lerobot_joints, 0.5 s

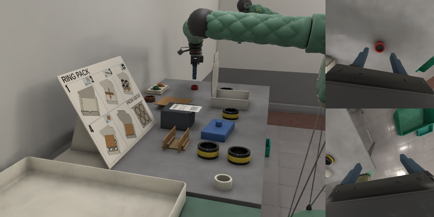R joints 46 75 -26 113 -92 113 -148, 626 -553 249, 0 0 -100, 0 -100 0, 110. L joints 95 6 -103 80 97 -78 93, 802 -196 79, 0 0 -100, 34 -94 0, 62. Torso joints 604. Base. Camera 200 1559 457, 39 -87 -29, -91 -41 1
{"right_j1.pos": 46.2, "right_j2.pos": 74.8, "right_j3.pos": -26.2, "right_j4.pos": 113.4, "right_j5.pos": -92.0, "right_j6.pos": 113.1, "right_j7.pos": -148.0, "right_grip.pos": 100, "left_j1.pos": 94.9, "left_j2.pos": 6.3, "left_j3.pos": -103.2, "left_j4.pos": 80.2, "left_j5.pos": 96.6, "left_j6.pos": -78.1, "left_j7.pos": 92.6, "left_grip.pos": 56, "t1.pos": 603.9, "forward.pos": 0.0, "left.pos": 0.0, "turn_left.pos": 0.0}

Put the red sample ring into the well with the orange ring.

{"right_j1.pos": 46.2, "right_j2.pos": 74.8, "right_j3.pos": -26.2, "right_j4.pos": 113.4, "right_j5.pos": -92.0, "right_j6.pos": 113.1, "right_j7.pos": -148.0, "right_grip.pos": 100, "left_j1.pos": 94.1, "left_j2.pos": 6.1, "left_j3.pos": -103.4, "left_j4.pos": 80.2, "left_j5.pos": 96.1, "left_j6.pos": -77.7, "left_j7.pos": 92.9, "left_grip.pos": 56, "t1.pos": 603.9, "forward.pos": -0.1, "left.pos": 0.0, "turn_left.pos": 0.0}
